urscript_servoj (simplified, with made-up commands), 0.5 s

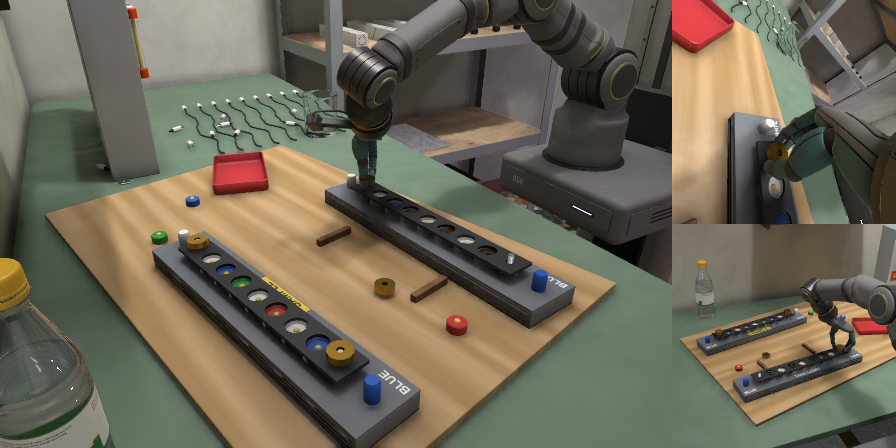R joints 2 48 12 65 -35 96 138, 523 -46 71, 0 0 -100, -57 -82 0, 24, tips 13 19 104, 18 55 105, 4 56 105. Torso joints 461. Base. Camera 911 654 411, -38 -80 -47, -90 44 -3
servoj([0.0325, 0.8363, 0.2139, 1.1298, -0.6121, 1.6691, 2.4109])
rq_move(178)
set_thumb([0.013, 0.019, 0.104])
set_index([0.018, 0.055, 0.105])
set_middle([0.004, 0.056, 0.105])
set_torso([0.461])
set_base([0.000, 0.000, 0.0000])

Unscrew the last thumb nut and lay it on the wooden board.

servoj([0.1768, 0.4209, 0.3228, 1.8150, -0.9862, 0.8915, 1.7687])
rq_move(234)
set_thumb([0.014, 0.031, 0.101])
set_index([0.018, 0.049, 0.103])
set_middle([0.004, 0.052, 0.103])
set_base([0.000, 0.000, 0.0001])
